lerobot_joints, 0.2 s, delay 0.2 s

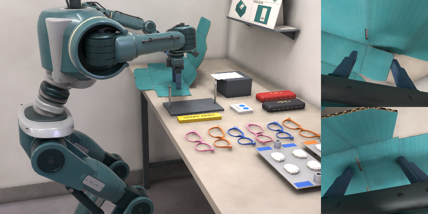R joints 89 -10 -99 62 -87 82 -90, 462 122 15, 1 0 -100, -30 -95 0, 99. L joints 105 66 -122 82 122 -39 -21, 576 382 47, 50 -37 -78, 41 90 -17, 71. Torso joints 255. Base. Camera -207 -1229 484, 37 85 -36, 91 -40 -1
{"right_j1.pos": 89.2, "right_j2.pos": -10.3, "right_j3.pos": -98.8, "right_j4.pos": 62.1, "right_j5.pos": -87.1, "right_j6.pos": 82.0, "right_j7.pos": -90.3, "right_grip.pos": 90, "left_j1.pos": 104.9, "left_j2.pos": 66.1, "left_j3.pos": -122.1, "left_j4.pos": 82.4, "left_j5.pos": 121.8, "left_j6.pos": -38.9, "left_j7.pos": -21.4, "left_grip.pos": 65, "t1.pos": 254.8, "forward.pos": 0.0, "left.pos": 0.0, "turn_left.pos": 0.0}

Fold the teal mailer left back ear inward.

{"right_j1.pos": 88.4, "right_j2.pos": -10.6, "right_j3.pos": -99.4, "right_j4.pos": 61.5, "right_j5.pos": -87.2, "right_j6.pos": 81.7, "right_j7.pos": -90.5, "right_grip.pos": 91, "left_j1.pos": 109.7, "left_j2.pos": 69.2, "left_j3.pos": -123.6, "left_j4.pos": 99.5, "left_j5.pos": 105.5, "left_j6.pos": -37.0, "left_j7.pos": 0.1, "left_grip.pos": 64, "t1.pos": 250.7, "forward.pos": 0.0, "left.pos": -0.2, "turn_left.pos": 0.0}
